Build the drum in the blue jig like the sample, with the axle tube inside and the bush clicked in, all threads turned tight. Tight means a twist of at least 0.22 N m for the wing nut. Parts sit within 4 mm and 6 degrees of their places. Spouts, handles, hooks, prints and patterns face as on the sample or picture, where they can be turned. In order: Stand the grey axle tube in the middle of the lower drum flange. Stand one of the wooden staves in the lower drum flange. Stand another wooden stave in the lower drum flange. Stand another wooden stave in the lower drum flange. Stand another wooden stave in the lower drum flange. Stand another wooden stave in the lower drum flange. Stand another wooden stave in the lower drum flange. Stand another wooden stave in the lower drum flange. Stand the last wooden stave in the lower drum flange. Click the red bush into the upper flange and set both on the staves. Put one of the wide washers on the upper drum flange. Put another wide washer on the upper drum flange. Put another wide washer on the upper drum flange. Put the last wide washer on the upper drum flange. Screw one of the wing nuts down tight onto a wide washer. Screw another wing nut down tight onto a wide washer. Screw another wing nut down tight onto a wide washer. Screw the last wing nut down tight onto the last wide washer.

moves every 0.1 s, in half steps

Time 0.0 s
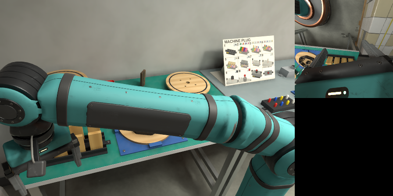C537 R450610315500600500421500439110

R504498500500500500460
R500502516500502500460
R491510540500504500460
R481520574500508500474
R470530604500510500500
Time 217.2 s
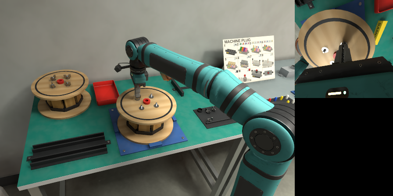C537 R494643442500600500475500597003

hold
hold
hold
hold
R502498498500504500513
hold
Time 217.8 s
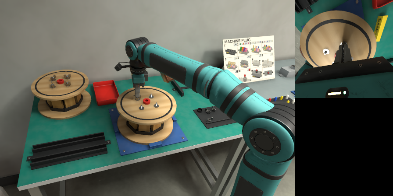C537 R494643442500600501486499599004

hold
hold
hold
hold
R506470500
R516444502
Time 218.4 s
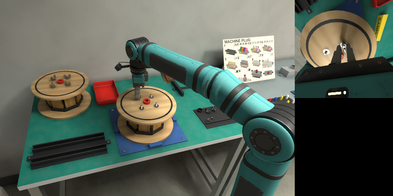C537 R494642442500600500488500599017

R550436509
R588452517500498500500
R622482526
R638508530500496500532
R642524532
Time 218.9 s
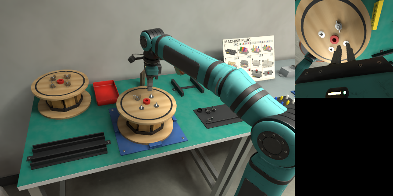C537 R508634445500600500487500599017

R644530532500496498500
R644532532
R644532530500496498500
R644534530
R644532530
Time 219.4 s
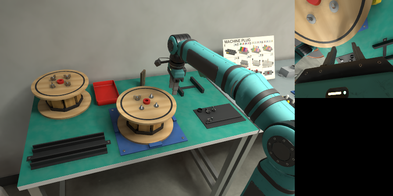C537 R539641452499600500484500599049

R646534532502496498500
R646532532
R646532530500496498500
R644532532
R644532530500496498500
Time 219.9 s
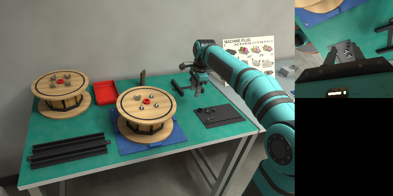C537 R565647458499600500482500598049

R644536530
R636548528
R626566528502498498500
R598584522
R570592515
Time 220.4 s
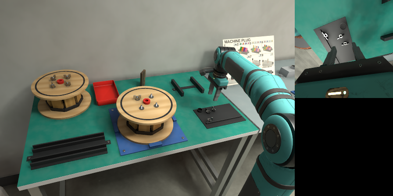C537 R595659465499600500480500598049

R538582507500498498500
R518566502
R506540498
hold
hold
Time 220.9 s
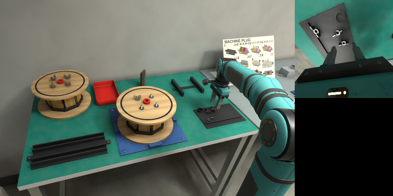C537 R599672466500600499479501598049

R500498498
hold
hold
hold
hold
R498496496
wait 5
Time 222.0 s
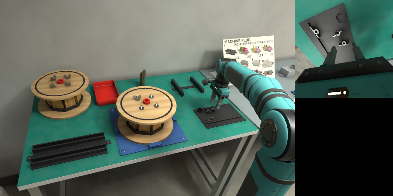C537 R599672466500600500479500598049

R498514498502502500495
R498530498
R498538498500504500500
R498534498
R500522498
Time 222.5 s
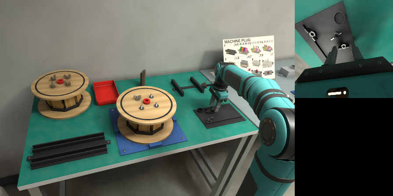C537 R599678466500600500481500598044

hold
R500502496
hold
hold
R500496498500500500460
R500496498500500500460
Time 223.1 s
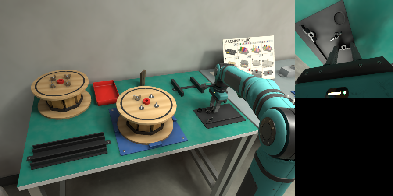C537 R599679466500600500481500598035

R500498498500500500462
hold
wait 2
R500470498
R498442496
R488404492502494500500
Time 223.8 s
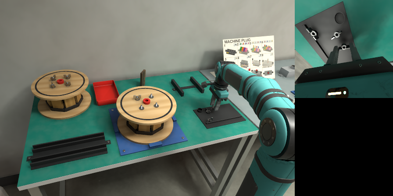C537 R599674466500600500481500598035

R476384488502486500500
R456386479500472500500
R440402471500462500500
R429428467500454500500
R423448465500452502500
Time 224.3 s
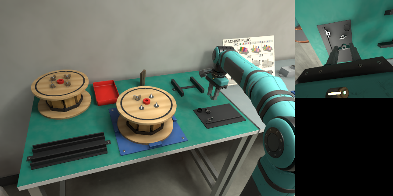C537 R589654462501600500460500591035

R423464465500450502500
R423472465500450502500
R423476463500450500500
R423476463500450500500
R425476465500452500500
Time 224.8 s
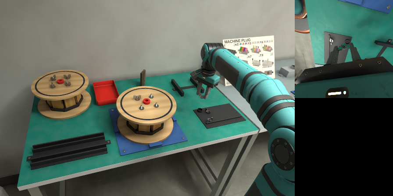C537 R573649455501600500430501572035

R425476465500452502500
R425476463500452502500
R423476463500450502500
R423476463500450502500
R423476465500452502500
